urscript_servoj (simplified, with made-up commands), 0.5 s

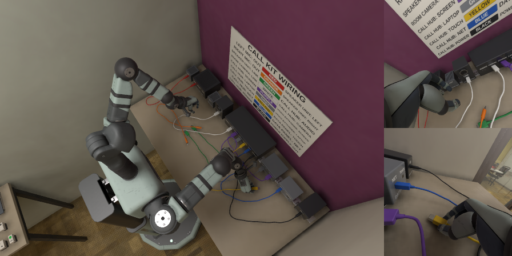R joints 92 -9 17 71 66 -17 123, 504 -273 19, 42 -28 -86, -59 -81 -2, 3, tips 13 29 104, 13 51 105, 5 37 56, -8 34 50. L joints 145 22 13 130 22 25 14, 480 219 205, 8 -20 -98, -94 -33 -1, 13, tips 13 -22 104, 13 -57 105, 5 -37 62, -9 -34 55. Torso joints 808. Base. Camera 185 -386 1411, 16 39 -91, 83 -55 -9
right: servoj([1.6014, -0.1524, 0.3013, 1.2373, 1.1545, -0.2934, 2.1532])
right: rq_move(246)
right: set_thumb([0.013, 0.029, 0.104])
right: set_index([0.013, 0.051, 0.105])
right: set_middle([0.005, 0.037, 0.056])
right: set_ring([-0.008, 0.034, 0.050])
left: servoj([2.5249, 0.3879, 0.2188, 2.2704, 0.3850, 0.4286, 0.2395])
left: rq_move(215)
left: set_thumb([0.013, -0.022, 0.104])
left: set_index([0.013, -0.057, 0.105])
left: set_middle([0.005, -0.037, 0.062])
left: set_ring([-0.009, -0.034, 0.055])
set_torso([0.808])
set_base([0.000, 0.000, 0.0000])

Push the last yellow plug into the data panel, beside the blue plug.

right: servoj([1.8823, 0.0753, 0.2147, 1.7264, 0.9829, 0.1155, 2.0140])
right: rq_move(255)
right: set_thumb([0.015, 0.045, 0.099])
right: set_index([0.015, 0.036, 0.100])
right: set_middle([0.005, 0.038, 0.053])
right: set_ring([-0.008, 0.035, 0.047])
left: servoj([2.5247, 0.3867, 0.2196, 2.2702, 0.3856, 0.4282, 0.2408])
left: set_thumb([0.012, -0.022, 0.104])
left: set_index([0.012, -0.057, 0.105])
set_base([0.000, 0.000, -0.0002])
